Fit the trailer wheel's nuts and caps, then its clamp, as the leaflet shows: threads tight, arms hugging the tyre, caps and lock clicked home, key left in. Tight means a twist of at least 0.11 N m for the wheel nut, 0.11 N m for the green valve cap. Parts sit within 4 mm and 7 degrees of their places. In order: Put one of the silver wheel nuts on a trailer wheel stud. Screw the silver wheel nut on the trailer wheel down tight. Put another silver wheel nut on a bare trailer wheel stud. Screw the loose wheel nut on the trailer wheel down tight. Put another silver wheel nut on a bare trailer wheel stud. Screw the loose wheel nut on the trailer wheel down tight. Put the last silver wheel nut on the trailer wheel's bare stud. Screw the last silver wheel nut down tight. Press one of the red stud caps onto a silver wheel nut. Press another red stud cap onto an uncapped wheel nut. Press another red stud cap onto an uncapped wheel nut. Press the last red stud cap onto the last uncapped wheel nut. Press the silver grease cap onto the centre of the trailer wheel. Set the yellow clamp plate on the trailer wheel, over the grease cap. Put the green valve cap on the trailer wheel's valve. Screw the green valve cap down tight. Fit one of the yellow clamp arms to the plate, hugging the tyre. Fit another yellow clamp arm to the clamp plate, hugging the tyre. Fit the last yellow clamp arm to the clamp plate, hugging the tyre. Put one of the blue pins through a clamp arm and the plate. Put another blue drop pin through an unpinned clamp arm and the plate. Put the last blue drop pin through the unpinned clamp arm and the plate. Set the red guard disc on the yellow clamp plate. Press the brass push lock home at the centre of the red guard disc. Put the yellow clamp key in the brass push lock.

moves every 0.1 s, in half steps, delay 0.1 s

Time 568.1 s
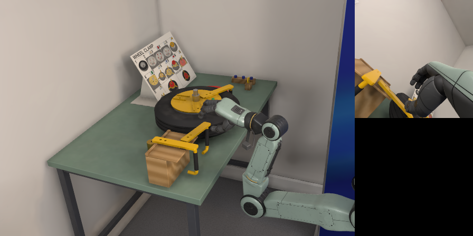C528 R514677575444560557446421530045t520524649i531589650m508588650r486549579e553750545

hold
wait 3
Re501502497
hold
R500502500e505504496
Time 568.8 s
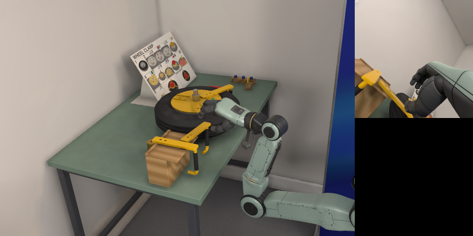C528 R514677575444559558447421529045t520524648i531589650m508588650r486549579e554751545

Re505504496
Re505502496
Re507502495
Re507502495
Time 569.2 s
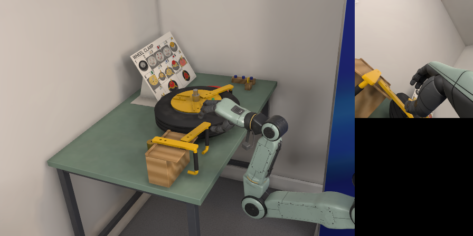C528 R514677575444559558447421529045t520524649i531589650m508588650r486549579e555751544

Re508502494
Re508502492
Re509502492
Re511502491
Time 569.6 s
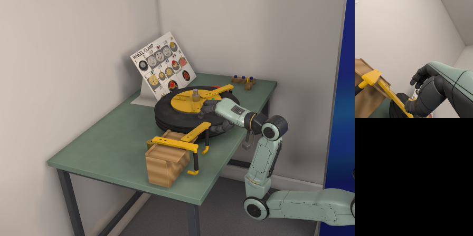C528 R514677575444559558447421529045t520524649i531589650m508588650r486549579e557751543

Re513502490
Re513502490
Re515502489
Re516502487
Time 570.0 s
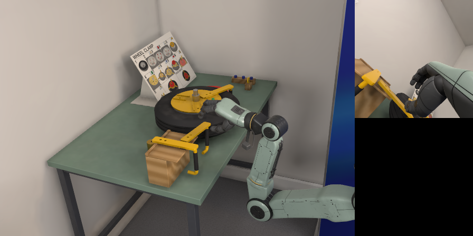C528 R514677575444559557446421530045t520524649i531589650m508588650r486549579e560752540

Re520502485
Re522502484
Re522502484
Re523502483
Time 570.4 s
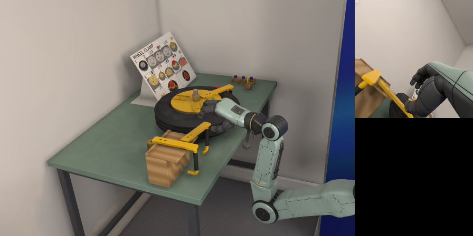C528 R514677575444559557447421529045t520524649i531589650m508588650r486549579e563752538

Re524500481
Re526500480
Re528500479
Re528498479
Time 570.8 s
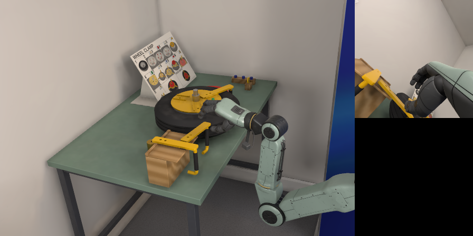C528 R514677575444559558447421529045t520524649i531589650m508588650r486549579e569752534

Re528498479
Re530496479
Re532496478
Re531494476
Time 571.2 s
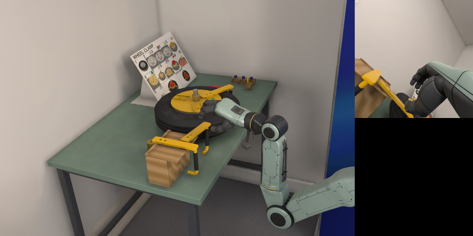C528 R514677575444559557446421529045t520524649i531589650m508588650r486549579e575751530

Re531494476
Re533492475
Re535490474
Re535488474
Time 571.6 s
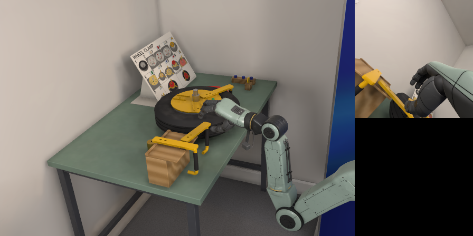C528 R514677575444559558446421529045t520524649i531589650m508588650r486549579e582750524

Re535488474
Re535486474
Re535484474
Re535484474
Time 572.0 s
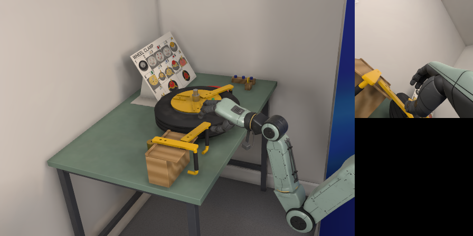C528 R514677575444559557447421530045t520524649i531589650m508588650r486549579e592746518

Re535482474
Re535480474
Re535478474
Re533476475
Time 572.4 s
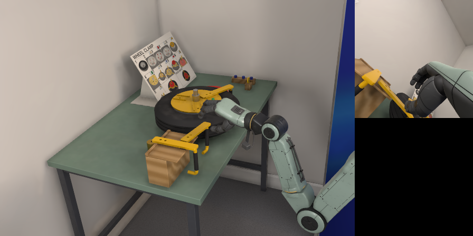C528 R514677575444559557446421530045t520524649i531589650m508588650r486549579e598743514

Re533476475
Re532474478
Re532474478
Re530472479
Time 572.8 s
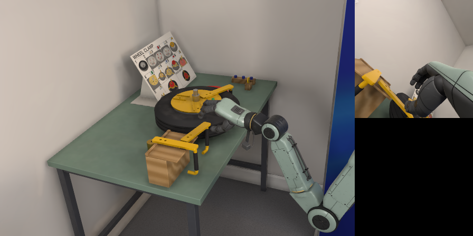C528 R514677575444560557446421530045t520524649i531589650m508588650r486549579e607736507

Re530472479
Re528472479
Re523474483
Re518478486
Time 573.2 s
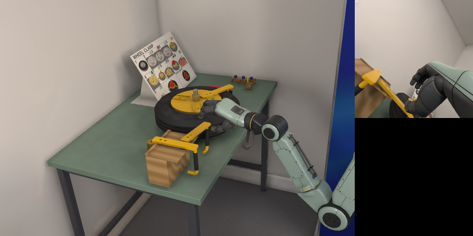C528 R514677575444560557446421530045t520524649i531589650m508588650r486549579e613730503

R500498500e517480488
Re515480489
Re513482490
Re511484491
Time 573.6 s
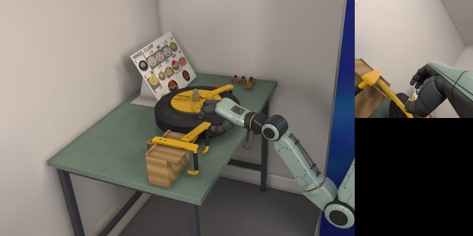C528 R514677575444559557446421530045t520524649i531589650m508588650r486549579e616725500

Re510486493
hold
Re507490495
hold
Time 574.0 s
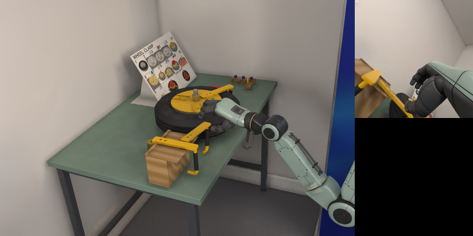C528 R514677575444559557446421529045t520524649i531589650m508588650r486549579e618724499

Re507490495
hold
hold
hold
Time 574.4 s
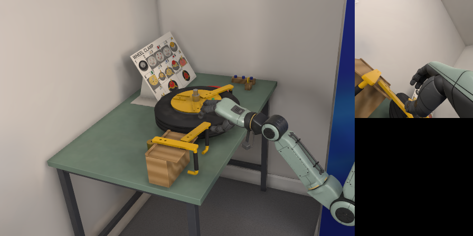C528 R514677575444559557446421529045t520524649i531589650m508588650r486549579e619722498

hold
R495492509491500489500
R490488517480500478500
R489488520475498476500
R491490519475498476500
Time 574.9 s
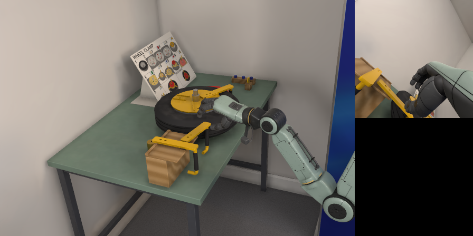C528 R513676576449568553441428535045t520524649i531589650m508588650r486549579e612720504

R491490519476500473500
R491494519476500473500
R491498519474498474500
R489500520475498476500
